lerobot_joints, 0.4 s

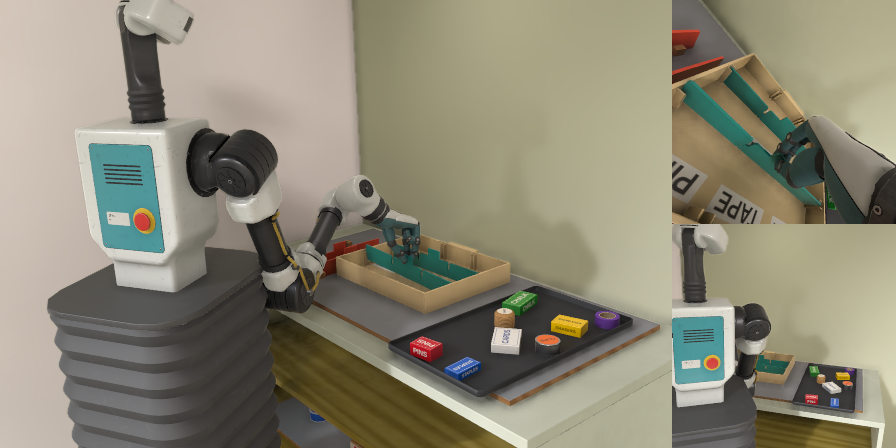R joints 21 -2 96 -32 -84 19, 516 -314 79, -4 -25 -97, 87 -49 9, 0, tips 15 39 123, 23 51 125, 7 52 125, -10 43 56, -22 42 51. Torso joints 429. Base. Camera -1100 -863 689, 87 40 -29, 40 -92 -6
{"j1.pos": 21.1, "j2.pos": -2.0, "j3.pos": 96.2, "j4.pos": -32.1, "j5.pos": -83.6, "j6.pos": 19.2, "grip.pos": 0, "thumb_x.pos": 14.9, "thumb_y.pos": 39.3, "thumb_z.pos": 123.2, "index_x.pos": 23.4, "index_y.pos": 51.3, "index_z.pos": 125.1, "middle_x.pos": 6.6, "middle_y.pos": 51.8, "middle_z.pos": 124.9, "ring_x.pos": -9.8, "ring_y.pos": 42.8, "ring_z.pos": 55.9, "little_x.pos": -22.2, "little_y.pos": 41.8, "little_z.pos": 51.4, "t1.pos": 428.5, "forward.pos": 0.0, "left.pos": 0.0, "turn_left.pos": 0.0}

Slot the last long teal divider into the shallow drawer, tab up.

{"j1.pos": 20.2, "j2.pos": -1.9, "j3.pos": 94.7, "j4.pos": -32.0, "j5.pos": -81.8, "j6.pos": 20.5, "grip.pos": 0, "thumb_x.pos": 22.2, "thumb_y.pos": 77.5, "thumb_z.pos": 100.0, "index_x.pos": 17.6, "index_y.pos": 29.3, "index_z.pos": 113.2, "middle_x.pos": 4.1, "middle_y.pos": 32.7, "middle_z.pos": 112.8, "ring_x.pos": -9.8, "ring_y.pos": 42.9, "ring_z.pos": 55.5, "little_x.pos": -21.9, "little_y.pos": 41.8, "little_z.pos": 51.5, "t1.pos": 428.4, "forward.pos": -0.1, "left.pos": 0.1, "turn_left.pos": 0.0}
